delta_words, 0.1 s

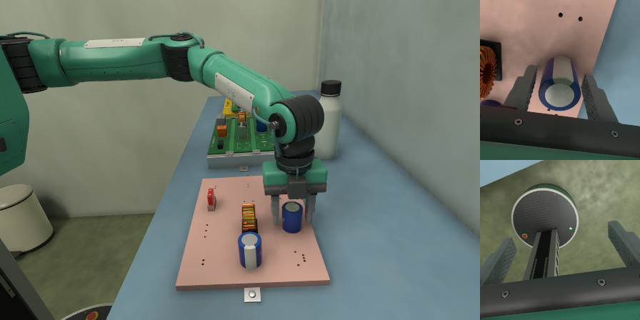R -322 96 178, 0 100 0, -18 0 -98, 110. L 82 354 410, 0 100 0, 100 0 -1, 54. Base. Camera 380, -3 47 88, 100 7 0

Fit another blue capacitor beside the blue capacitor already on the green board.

R right 0 tipaway 0 L up 1 tipaway 0 close 38 B500500500
